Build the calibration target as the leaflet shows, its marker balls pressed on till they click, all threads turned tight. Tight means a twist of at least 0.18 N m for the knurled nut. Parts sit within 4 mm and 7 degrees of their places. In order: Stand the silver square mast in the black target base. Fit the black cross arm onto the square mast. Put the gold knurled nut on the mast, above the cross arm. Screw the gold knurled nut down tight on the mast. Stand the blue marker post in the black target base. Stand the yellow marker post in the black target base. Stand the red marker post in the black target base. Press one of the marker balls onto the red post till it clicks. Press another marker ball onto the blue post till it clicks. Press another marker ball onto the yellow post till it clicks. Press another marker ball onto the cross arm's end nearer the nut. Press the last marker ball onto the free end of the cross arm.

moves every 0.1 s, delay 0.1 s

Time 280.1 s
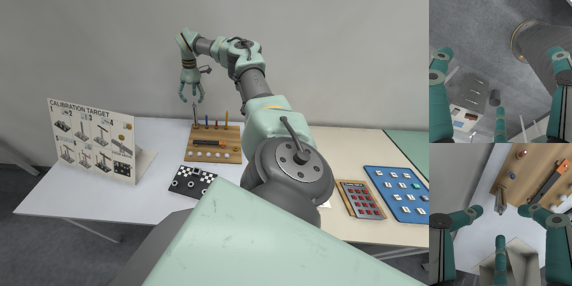C548 R476608423500600500493500400061t500462646i533519647m466519646e524545370 L395552216500600500552500585142t500582647i571459647m429459647e392518150 E441548

hold
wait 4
R500497497
hold
hold
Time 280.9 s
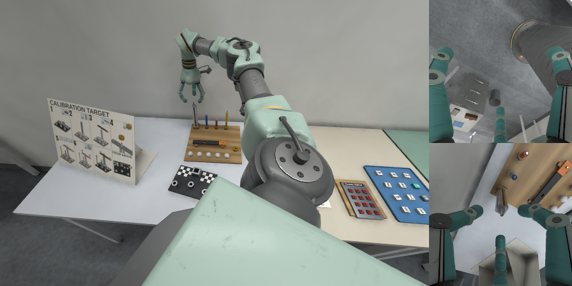C548 R476609423500600500494500400061t500462646i533519647m466519646e523546370 L394552216500600500552500585142t500582647i571459647m429459647e392518150 E441548

hold
R501504498t500501500i498499500m501499500
R501511499t500504500i495497500m504498500
R501521499
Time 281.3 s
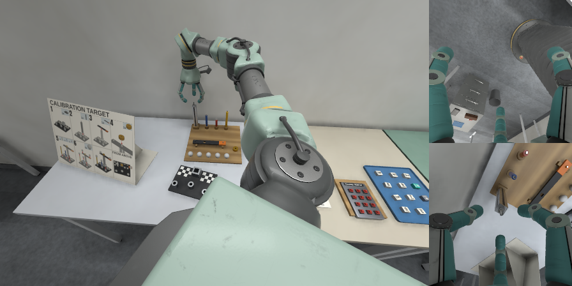C548 R476609423500600500494500400060t500462646i532519647m467519646e523546370 L394552216500600500552500585142t500582647i571459647m429459647e392518150 E441548

R501528499t500504500i495497500m504498500
R501531498500501500500t500504500i495497500m504498500
R501529498t500504500i495498500m504498500
R501523498t500504500i495497500m504498500
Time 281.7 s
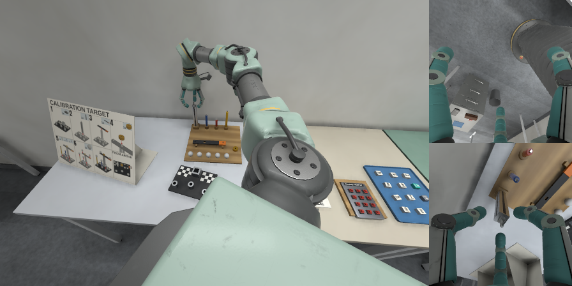C548 R476618423500600500494500400048t500468646i526515647m472517646e523549370 L394552216500600500552500585142t500582647i571459647m429459647e392518150 E441548

R501516499t500504500i495497500m504498500
Rt500504500i495497500m504498500
R501503498t500504500i495497500m504498500
Rt500504500i495497500m504498500
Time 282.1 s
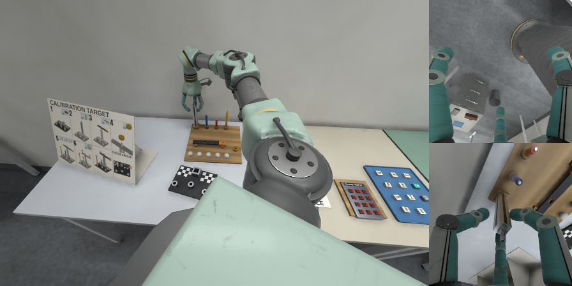C548 R476623423500600500493500400037t500473646i521512647m476514646e522553370 L394552216500600500552500585142t500582647i571459647m429459647e392518150 E441548

Rt500504500i495497500m504497500
Rt500504500i495497500m504497500
Rt500504500i495497499m504497500
Rt500504500i495497499m504498500
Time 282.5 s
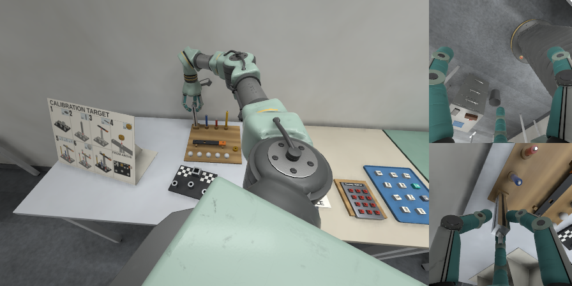C548 R476624423500600500493500400026t500477646i515509647m480511646e522553370 L394552216500600500552500585142t500582647i571459647m429459647e392518150 E441548

Rt500504500i499500500m500501500
Rt500504500m500501500
Rt500504501
Rt500504500
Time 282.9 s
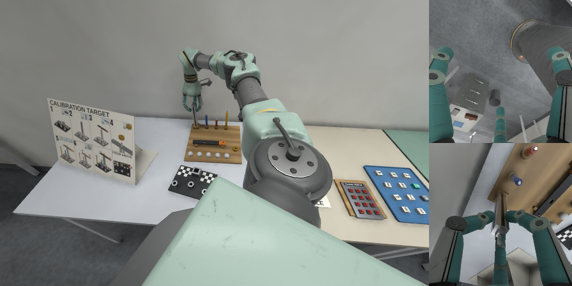C548 R476624423500600500493500400022t500482646i515508647m480511647e522553370 L394552216500600500552500585142t500582647i571459647m429459647e392518150 E441548

Rt500505500
Rt500501499i498499499m502499499
Rt500505498i491495496m508495497
Rt500508496i485492492m515491493
